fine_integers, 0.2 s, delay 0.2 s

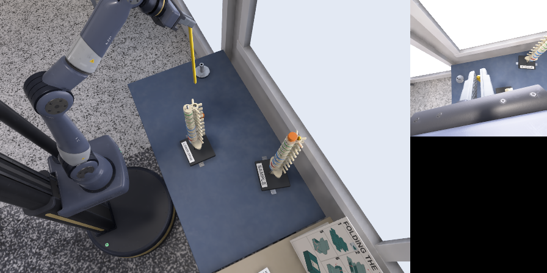R 584 109 703, 67 7 -74, 10 -99 0, 10. Base. Camera 382 -516 1287, 14 40 -91, 92 -40 -3
58382,10891,70333,-28955,-1498,-11109,965,0,0,0

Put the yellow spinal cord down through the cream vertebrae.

54707,2771,74255,-29390,390,-11282,82,8,-1,0
